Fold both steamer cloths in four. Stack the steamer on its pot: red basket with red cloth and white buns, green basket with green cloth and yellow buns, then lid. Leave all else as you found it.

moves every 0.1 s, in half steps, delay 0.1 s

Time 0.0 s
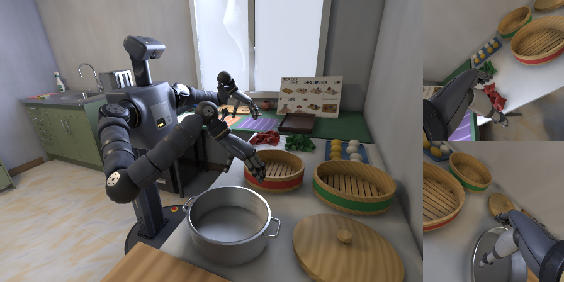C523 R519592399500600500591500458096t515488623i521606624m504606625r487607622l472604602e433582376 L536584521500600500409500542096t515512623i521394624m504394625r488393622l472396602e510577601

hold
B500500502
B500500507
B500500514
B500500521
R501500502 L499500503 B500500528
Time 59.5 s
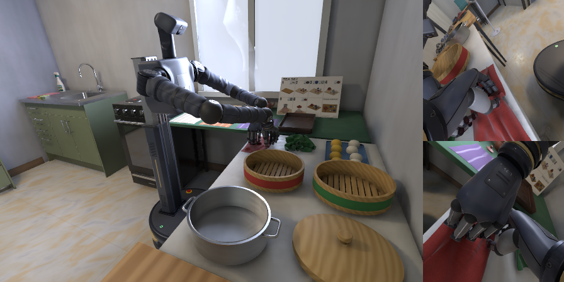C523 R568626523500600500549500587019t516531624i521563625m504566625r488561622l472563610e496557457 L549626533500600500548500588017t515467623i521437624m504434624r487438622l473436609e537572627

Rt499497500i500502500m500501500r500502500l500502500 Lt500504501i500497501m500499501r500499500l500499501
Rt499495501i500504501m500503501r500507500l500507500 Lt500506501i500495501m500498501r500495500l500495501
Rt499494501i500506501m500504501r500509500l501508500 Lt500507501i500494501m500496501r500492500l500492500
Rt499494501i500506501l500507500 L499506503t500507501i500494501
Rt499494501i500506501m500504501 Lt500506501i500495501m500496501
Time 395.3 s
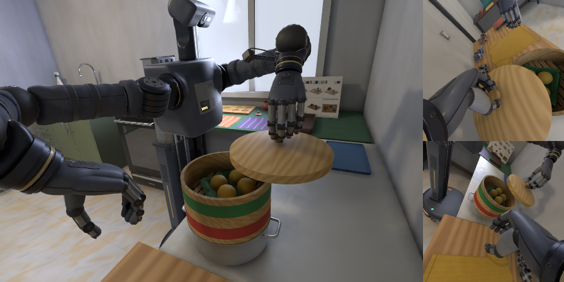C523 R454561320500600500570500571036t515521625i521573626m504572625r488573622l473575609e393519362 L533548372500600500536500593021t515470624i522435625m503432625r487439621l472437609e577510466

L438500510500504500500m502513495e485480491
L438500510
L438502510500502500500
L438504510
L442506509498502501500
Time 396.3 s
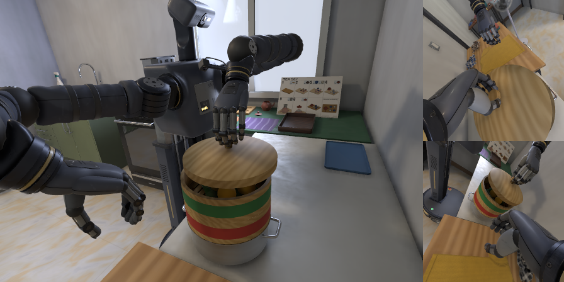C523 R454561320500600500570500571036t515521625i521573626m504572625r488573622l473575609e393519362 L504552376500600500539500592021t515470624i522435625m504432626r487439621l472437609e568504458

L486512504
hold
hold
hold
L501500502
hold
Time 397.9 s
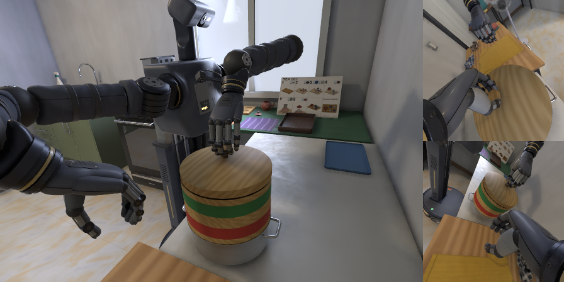C523 R454561320500600500570500571036t515521625i521573626m504572625r488573622l473575609e393519362 L503559377500600498539502592021t515470624i522435625m504432626r487439621l472437609e569506458

L501510502
L500510500
L500498500
hold
hold
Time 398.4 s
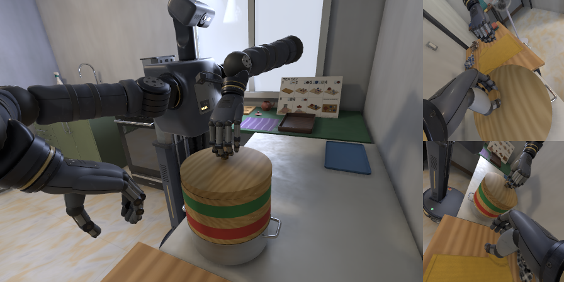C523 R454562320500600500570500571036t515521625i521573626m504572625r488573622l473575609e393519362 L503559377500600498539502592022t516470624i521435625m504432625r487439621l472437609e569506458

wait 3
L500500500t502478492i499513496m500511495
Lt501491498i500505499m500505499
Lt500501500i500499500m500499500
Lt500502500i500498500m501498500r500498500l500498500
Lt500503500i500497500m501497500r500496500l500496500
Lt500503500i500496500m500496500r500495500l500495500
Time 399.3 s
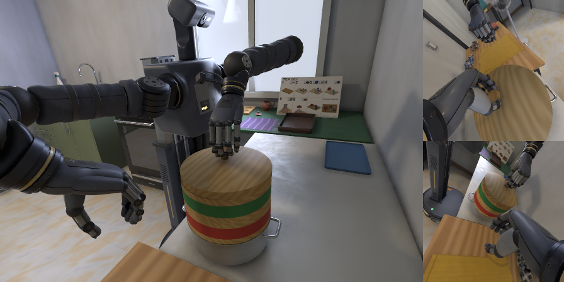C523 R454561320500600500570500571036t515521625i521573626m504572625r488573622l473575609e393519362 L503559377500600498539502592026t516473624i521433625m504430626r487438621l472436609e569507458

Lt500511500i500490500m500490500r500490500l500488500
Lm500494500r500490500l500488500
Lt500507500r500489500l500489500
hold
Lr500497500
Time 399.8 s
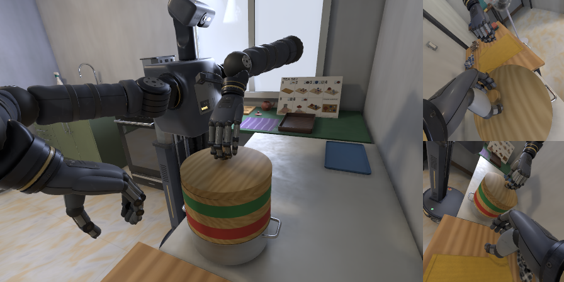C523 R454561320500600500570500571036t515521625i521573626m504572625r488573622l473575609e393519362 L503559377500600498539502592046t515484624i521423625m504423626r487424622l472421610e569507458

L501500502
hold
hold
L500486500t500501500i500498500m500498499r500498500l500499500
L500472500t500504500i500496500m500496499r500496500l500496500
L500460500t500505500i500495500m500495500r500495500
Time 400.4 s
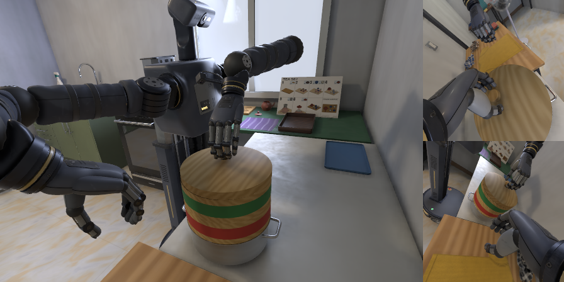C523 R454561320500600500570500571036t515521625i521573626m504572625r488573622l473575609e393519362 L503558377500600498539502592047t515484624i521422625m504422625r487421622l472419610e569506458

L502456503l500497500
L510464513500498500500t500503500i500497500m500497500r500497500l500498500
L520478525501496502500t500503500i500497500m500497500r500497500l500497500
L536488544501492502500e531486542
L552492558503488501500t500503500i500497500m500497500r500497500l500497500e538482559
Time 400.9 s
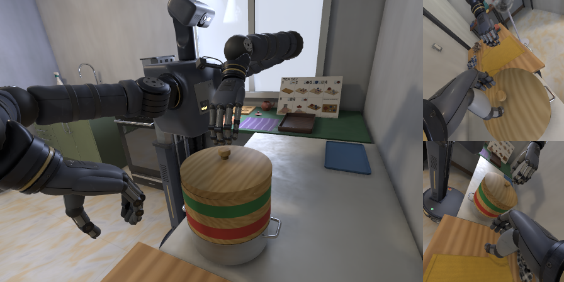C523 R454562320500600500570500571036t515521625i521573626m504572625r488573622l473575609e393519362 L506549380500600498537502593059t515490624i521416625m504416625r487415622l472413610e572502464

L561492568503488501500e546486571
L564494571503488501500t500503500i500498500m500498500r500498500l500498499
L562496567502486499500
L558500561502486499500i500499500m500499500r500499500
L555502555502488499500i500499500
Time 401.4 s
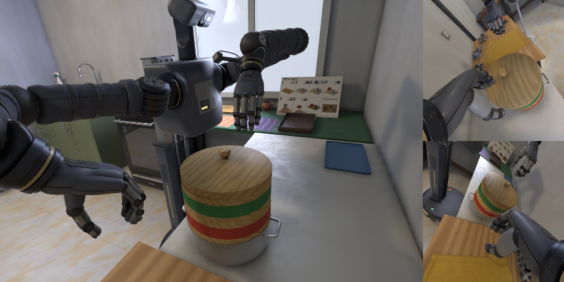C523 R454561320500600500570500571036t515521625i521573626m504572625r488573622l473575609e393519362 L522548398500600499526501597065t515494624i521413625m504413625r487413622l473413610e584500483

L555504551503488501500i500499500m500499500r500499500e526504569
L554506549503488501500e523506568
L555508548500488500500t500501500i500499500m500499500e518506568
L555512548500488500500
L557514547502488499500m500499500r500499500l499496499
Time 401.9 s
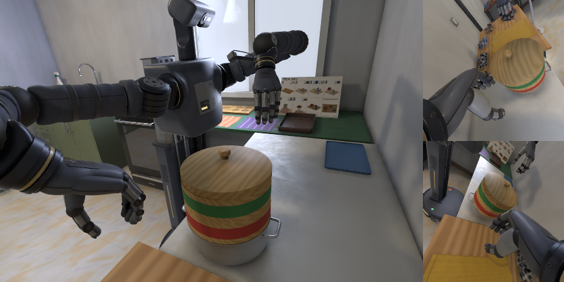C523 R454561320500600500570500571036t515521625i521573626m504572625r488573622l473575609e393519362 L537549411499600499515501599067t515494624i521412625m504412625r487412622l473413610e590502502

L557518547502488499500
L558520544500486500500t500501500i500499500l499496499
L558522544500486500500
L558524544502486499500m500499500r501499500
L555524539502488499500e501520558
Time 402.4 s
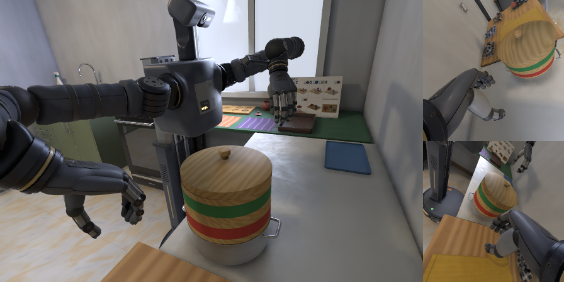C523 R454561320500600500570500571036t515521625i521573626m504572625r488573622l473575609e393519362 L552555423500600499503501600069t515495624i521411625m504411625r487411622l472409609e592509520

L546522533500490500500e497514553
L535516523500492500500
L524510516500494500500
L512506509
hold
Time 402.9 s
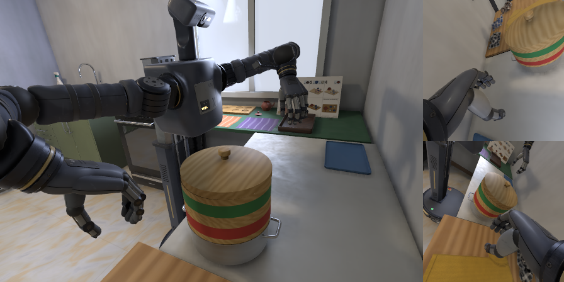C523 R454561320500600500570500571036t515521625i521573626m504572625r488573622l473575609e393519362 L562559430499600499495501600069t515495624i521411625m504411625r488410622l472409609e592512529

hold
L500500500
hold
hold
hold
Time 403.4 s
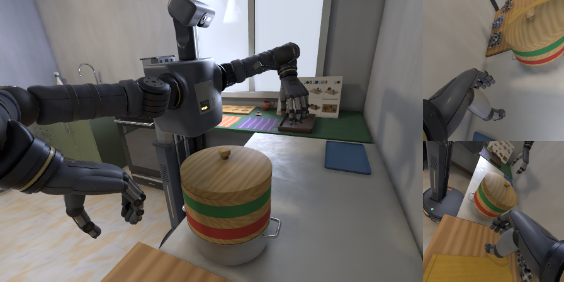C523 R454561320500600500570500571036t515521625i521573626m504572625r488573622l473575609e393519362 L562559430500600500495500600069t515495624i521411625m504411625r488410622l472409609e592512529

hold
hold
hold
hold
hold
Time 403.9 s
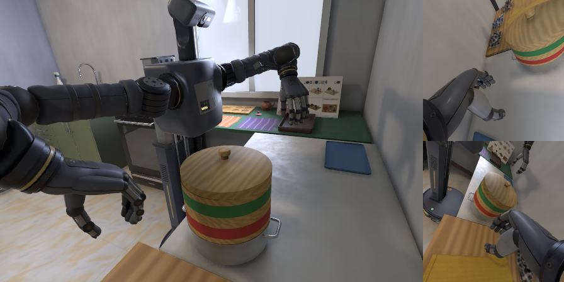C523 R454561320500600500570500571036t515521625i521573626m504572625r488573622l473575609e393519362 L562559430500600500495500600069t515495624i521411625m504411625r488410622l472409609e592512529

done
